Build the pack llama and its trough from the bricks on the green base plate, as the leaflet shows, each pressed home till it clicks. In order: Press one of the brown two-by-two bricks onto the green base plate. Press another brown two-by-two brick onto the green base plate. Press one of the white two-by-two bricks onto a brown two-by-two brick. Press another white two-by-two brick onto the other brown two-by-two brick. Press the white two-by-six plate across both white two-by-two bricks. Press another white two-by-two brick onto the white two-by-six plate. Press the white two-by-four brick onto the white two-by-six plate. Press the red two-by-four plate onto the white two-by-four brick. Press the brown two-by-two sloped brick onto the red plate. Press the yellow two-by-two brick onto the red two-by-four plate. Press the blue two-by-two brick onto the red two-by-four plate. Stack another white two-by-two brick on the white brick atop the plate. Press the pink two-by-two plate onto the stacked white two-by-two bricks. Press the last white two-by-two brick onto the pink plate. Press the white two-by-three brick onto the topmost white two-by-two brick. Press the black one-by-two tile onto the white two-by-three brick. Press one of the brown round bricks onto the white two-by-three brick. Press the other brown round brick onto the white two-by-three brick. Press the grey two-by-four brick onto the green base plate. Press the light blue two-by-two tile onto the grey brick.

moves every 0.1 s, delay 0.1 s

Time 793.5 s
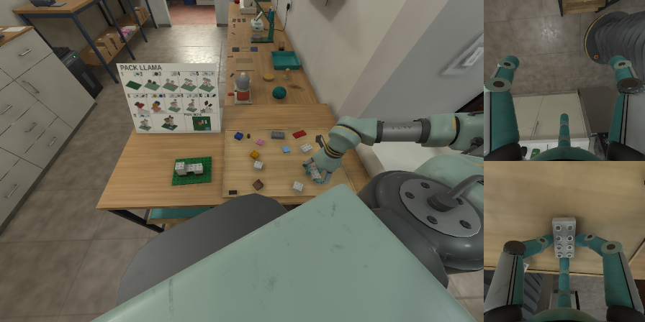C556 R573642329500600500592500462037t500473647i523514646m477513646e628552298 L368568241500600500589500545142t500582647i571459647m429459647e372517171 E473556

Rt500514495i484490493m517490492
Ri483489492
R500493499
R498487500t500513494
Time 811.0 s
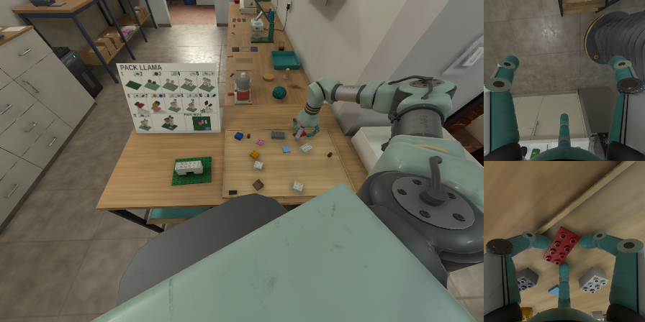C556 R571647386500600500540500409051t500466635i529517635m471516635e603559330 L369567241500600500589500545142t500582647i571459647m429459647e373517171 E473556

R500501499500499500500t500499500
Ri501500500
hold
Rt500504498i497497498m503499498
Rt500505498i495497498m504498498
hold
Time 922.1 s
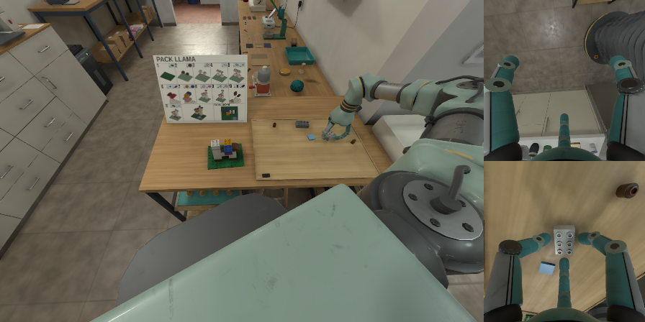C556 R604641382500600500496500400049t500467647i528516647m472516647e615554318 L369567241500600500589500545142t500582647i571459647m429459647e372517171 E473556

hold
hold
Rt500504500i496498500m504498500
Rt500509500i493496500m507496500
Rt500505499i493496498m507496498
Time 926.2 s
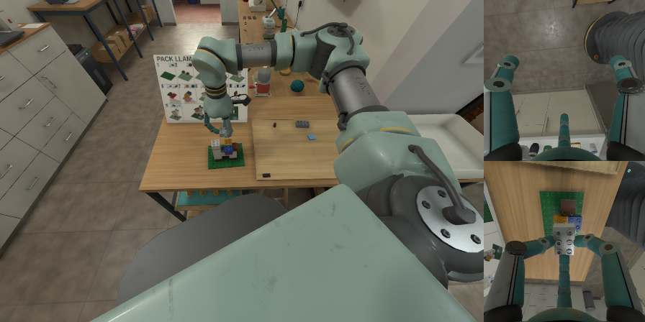C556 R476606352501600500460500408027t500476646i521511646m486508644e544542351 L369567240500600500589500545142t500582647i571459647m429459647e373517170 E473556

R486519496
hold
hold
hold
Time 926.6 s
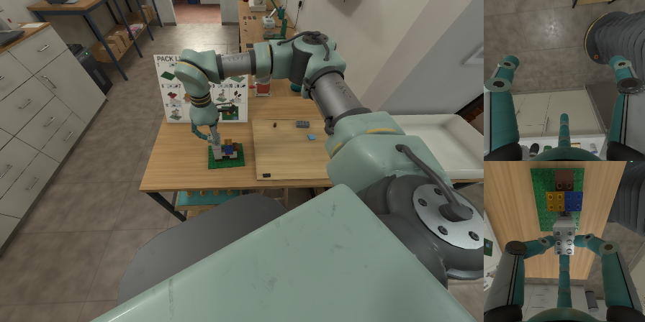C556 R470611351501600500459500409027t500476646i521511646m486508644e540545351 L369567240500600500589500545142t500582647i571459647m429459647e374517170 E473556

hold
hold
Ri480481486m513492493
R502499499
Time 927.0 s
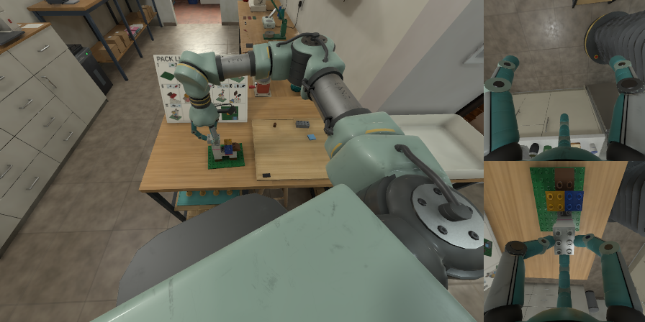C556 R469612351501600500459500409027t500476646i521511646m486508644e539546351 L369567240500600500589500545142t500582647i571459647m429459647e373517170 E473556

R504499500
hold
hold
Ri481482487m512493494
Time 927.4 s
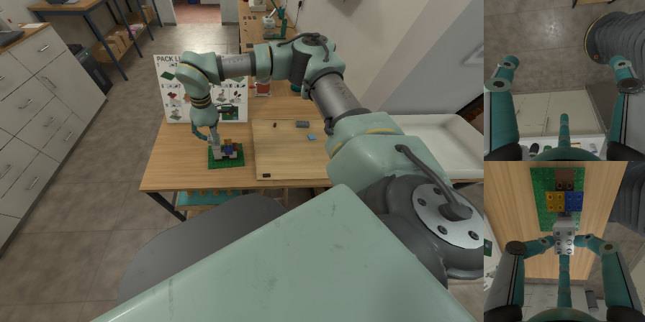C556 R470612351501600500459500409027t500476646i521511646m486508644e540546351 L369567240500600500589500545142t500582647i571459647m429459647e373517170 E473556

hold
hold
hold
Rt501518492m511493494
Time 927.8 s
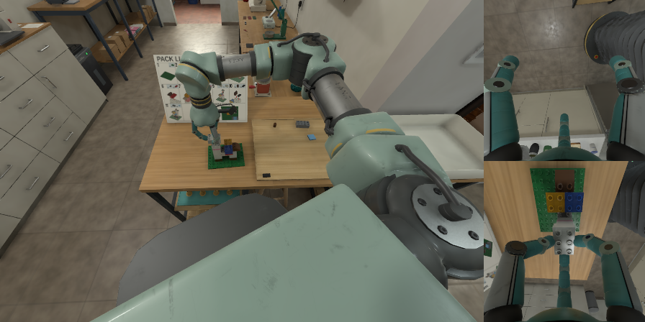C556 R470612351501600500459500409027t500476646i521511646m486508645e540546351 L369567240500600500589500545142t500582647i571459647m429459647e373517170 E473556

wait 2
R498502498500500498500t501517492i482482487m510493495
R495506497501500496500
R495507497
R496506498t501518492i481481487
hold
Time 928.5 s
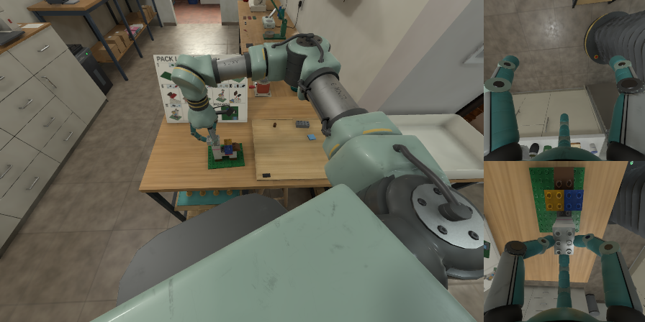C556 R469614351504600501459502409027t500475646i521511645m486508645e536546350 L369567240500600500589500545142t500582647i571459647m429459647e373517170 E473556

R501502500
R502502499
hold
hold
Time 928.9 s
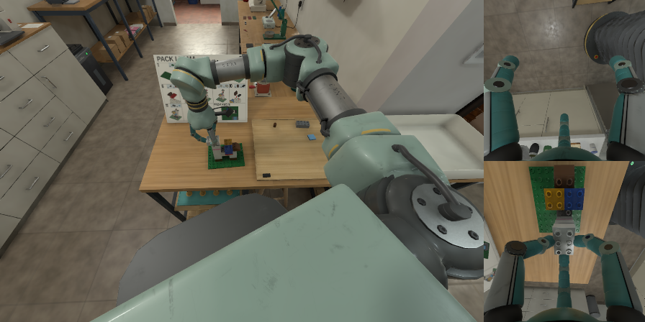C556 R468614351504600501459502409027t500475646i521511645m486508645e536547351 L369567240500600500589500545142t500582647i571459647m429459647e373517170 E473556

hold
hold
Rt501518492i482482487m509494495
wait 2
R501504500
R501507500
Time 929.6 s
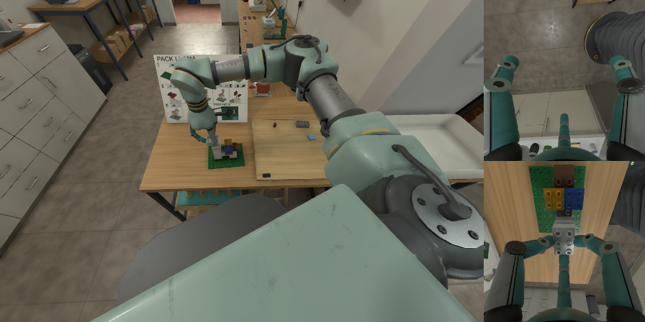C556 R468615351504600501459503409027t500475646i521511645m486508645e536547351 L369567240500600500589500545142t500582647i571459647m429459647e373517170 E473556

R502510500
R502512499t501519491i482481487
hold
hold
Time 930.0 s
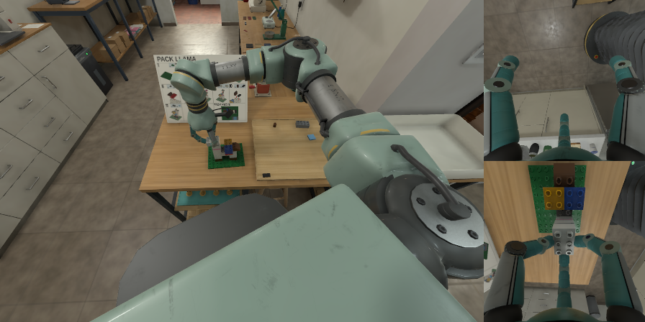C556 R468616351504600501459503409027t500476645i521511645m486508645e536547351 L369567241500600500589500545142t500582647i571459647m429459647e373517171 E473556

R502505500t500517493i478488489m518490488
R503501500
R503500500
R503500499
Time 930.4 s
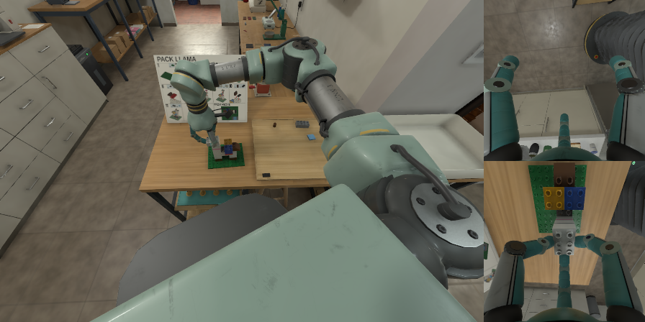C556 R468616351505600501459503409026t500476645i520512645m486508644e535547351 L369567241500600500589500545142t500582647i571459647m429459647e373517171 E473556

R502500499
hold
R502500499
hold
Ri479485489
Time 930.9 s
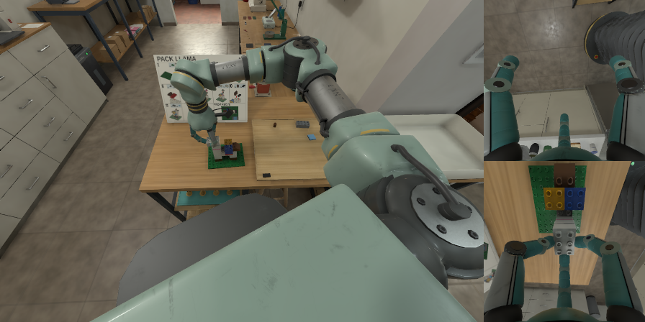C556 R468615351504600501459503409026t500476645i520512645m486508644e536547351 L369567240500600500589500545142t500582647i571459647m429459647e373517171 E473556

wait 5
R502500499t500509497i489492495m509495495
R502499499t500499500i499500500m501500500
R502498499t500499500i501501500m499501500
R503496499t500497500i502501500m498501500
R504486500500500502500t500497500i503501500m497502500
R507476500499500503500t500497500i503501500
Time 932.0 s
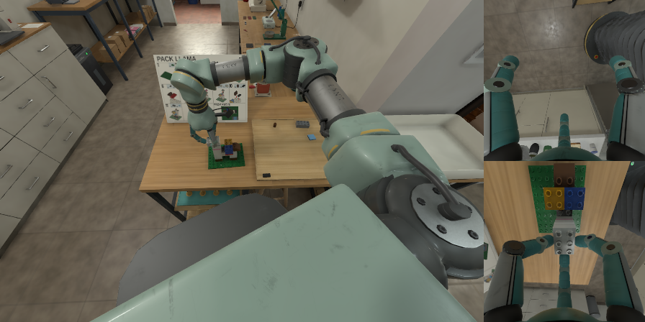C556 R469615351504600501459502409033t500472646i523514646m484510645e536547350 L369567240500600500589500545142t500582647i571459647m429459647e373517170 E473556

R514474501499500504500m498501500
R520480502m493504500
R519488502500500503500t500499501i502501501m492504501
Rt500499501m492504501
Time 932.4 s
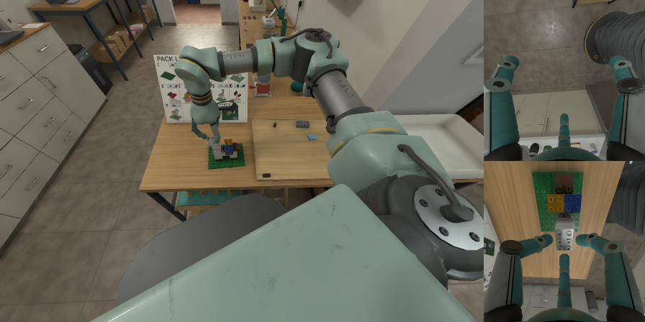C556 R473608351501600500459500409040t500470646i525515646m478513645e543544351 L369567240500600500589500545142t500582647i571459647m429459647e373517170 E473556

R506497500500500501500t500499501i502501501
Rt500499500
Rm499501501
Rm499501501
